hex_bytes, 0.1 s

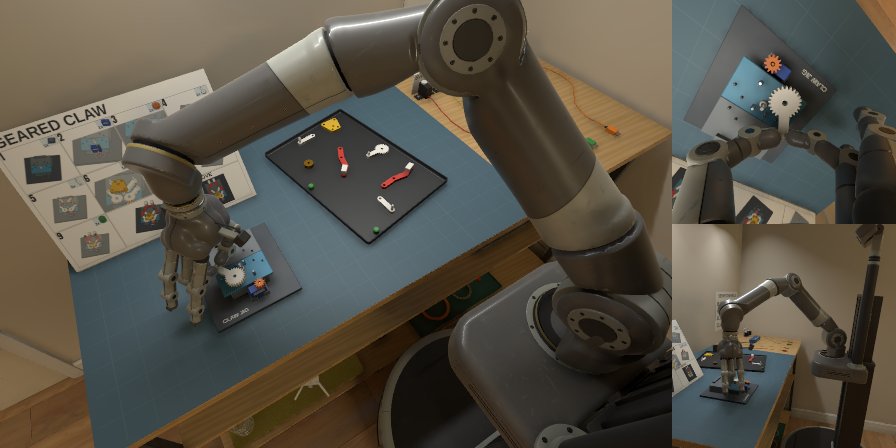R -254 605 351, -3 100 -7, -43 -7 -90, 5, tips 0 -16 159, 30 99 175, 0 12 161, -30 95 176. Base. Camera 1474, -3 80 60, 100 4 0

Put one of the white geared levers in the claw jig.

7F080480D834817802FF0800800800800800800800800800800800800800800800
